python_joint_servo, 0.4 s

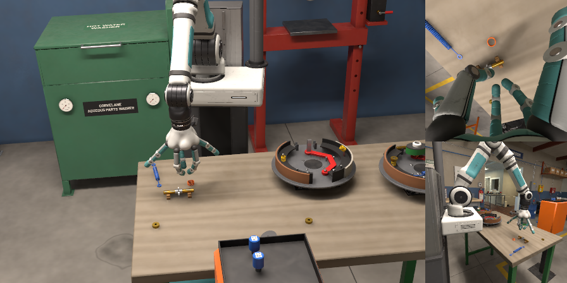R joints 2 22 120 1 38 -24, 506 -17 101, -1 1 -100, 94 35 0, 22, tips 0 -19 147, 113 -37 129, 11 15 146, -11 15 146, -113 -37 129. Torso joints 722. Base. Camera 1966 267 1006, -87 -11 -48, -11 99 -4
arm.servo_j([0.042, 0.388, 2.102, 0.009, 0.656, -0.412])
arm.gripper.move(0.022)
arm.move_thumb(0.000, -0.019, 0.147)
arm.move_index(0.113, -0.037, 0.129)
arm.move_middle(0.011, 0.015, 0.146)
arm.move_ring(-0.011, 0.015, 0.146)
arm.move_little(-0.113, -0.037, 0.129)
torso.move(0.722)
base.move(0.000, 0.000, 0.000)

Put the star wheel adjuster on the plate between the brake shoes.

arm.servo_j([0.095, 0.485, 2.077, 0.002, 0.577, -0.294])
arm.move_thumb(0.000, -0.019, 0.146)
arm.move_index(0.113, -0.036, 0.129)
arm.move_middle(0.011, 0.016, 0.146)
arm.move_ring(-0.011, 0.016, 0.146)
arm.move_little(-0.112, -0.037, 0.129)
